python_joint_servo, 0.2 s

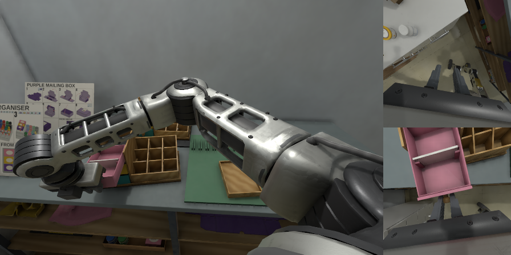R joints 93 14 -103 88 73 -87 113, 504 -54 979, 31 -23 -92, -59 -81 0, 15. L joints 103 67 -77 102 101 -113 38, 400 341 1159, 0 0 -100, 0 -100 0, 30. Torso joints 463. Base. Head -43 31. Camera 106 -61 1359, 63 -58 -52, -68 -73 0
right.servo_j([1.631, 0.236, -1.792, 1.543, 1.271, -1.514, 1.976])
right.gripper.move(0.015)
left.servo_j([1.800, 1.167, -1.349, 1.781, 1.764, -1.971, 0.660])
left.gripper.move(0.030)
torso.move(0.463)
base.move(0.000, 0.000, 0.000)
head.move(-0.745, 0.550)

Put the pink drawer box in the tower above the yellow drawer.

right.servo_j([1.627, 0.263, -1.797, 1.473, 1.268, -1.477, 1.888])
right.gripper.move(0.000)
left.servo_j([1.797, 1.169, -1.351, 1.784, 1.762, -1.967, 0.660])
torso.move(0.464)
head.move(-0.744, 0.550)
